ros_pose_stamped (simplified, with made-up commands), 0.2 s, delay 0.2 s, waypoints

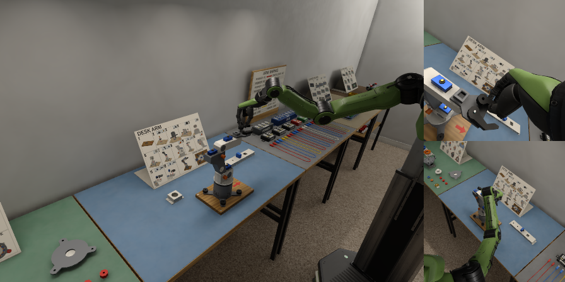R 604 -553 349, 8 2 -100, 33 -94 1, 7, tips 15 34 124, 24 56 126, 7 56 125, -10 43 56. Base. Camera 1311 309 826, -47 -75 -46, -86 50 6
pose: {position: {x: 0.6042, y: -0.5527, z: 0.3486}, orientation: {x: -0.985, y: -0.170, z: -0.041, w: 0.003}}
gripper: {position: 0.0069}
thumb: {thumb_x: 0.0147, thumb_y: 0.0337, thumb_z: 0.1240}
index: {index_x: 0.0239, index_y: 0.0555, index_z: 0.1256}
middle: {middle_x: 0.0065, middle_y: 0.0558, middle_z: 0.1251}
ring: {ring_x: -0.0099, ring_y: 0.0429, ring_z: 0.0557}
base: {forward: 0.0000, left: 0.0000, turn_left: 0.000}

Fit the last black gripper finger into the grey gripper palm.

pose: {position: {x: 0.6045, y: -0.5525, z: 0.3449}, orientation: {x: -0.984, y: -0.171, z: -0.043, w: 0.003}}
gripper: {position: 0.0000}
thumb: {thumb_x: 0.0168, thumb_y: 0.0505, thumb_z: 0.1181}
index: {index_x: 0.0217, index_y: 0.0475, index_z: 0.1223}
middle: {middle_x: 0.0053, middle_y: 0.0487, middle_z: 0.1212}
ring: {ring_x: -0.0098, ring_y: 0.0421, ring_z: 0.0562}
base: {forward: -0.0002, left: 0.0000, turn_left: 0.001}
